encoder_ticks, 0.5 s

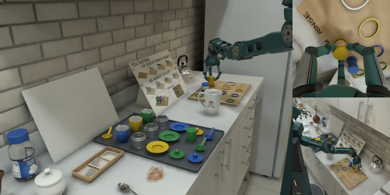R joints 92 65 32 -15 -56 -158, 31 -666 73, -2 -5 -100, 35 94 -5, 35, tips 0 -26 152, 21 12 152, -23 13 151. Torso joints 692. Base. Camera 899 746 539, -27 -90 -34, -95 30 -5
3094,2786,2411,1878,1411,252,35,0,-26,152,21,12,152,-23,13,151,692,0,0,2048

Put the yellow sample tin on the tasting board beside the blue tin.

3093,2785,2401,1875,1422,256,20,-1,-13,146,11,6,147,-11,-2,144,692,0,0,2048
